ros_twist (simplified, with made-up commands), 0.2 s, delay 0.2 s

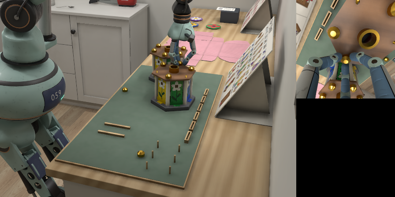R 493 182 147, 0 0 -100, -100 -10 0, 19, tips 0 -17 147, 15 10 147, -15 8 147. Base. Camera 767 -1017 634, -28 84 -46, 95 32 0

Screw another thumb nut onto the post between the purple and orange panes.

twist: {linear: {x: 0.000, y: 0.000, z: 0.000}, angular: {x: 0.00, y: 0.00, z: -0.07}}
gripper: {position: 0.002}
thumb: {thumb_x: 0.000, thumb_y: 0.035, thumb_z: -0.015}
index: {index_x: -0.044, index_y: -0.026, index_z: -0.025}
middle: {middle_x: 0.043, middle_y: -0.024, middle_z: -0.024}
cmd_vel: {linear: {x: 0.000, y: 0.000}, angular: {z: 0.00}}
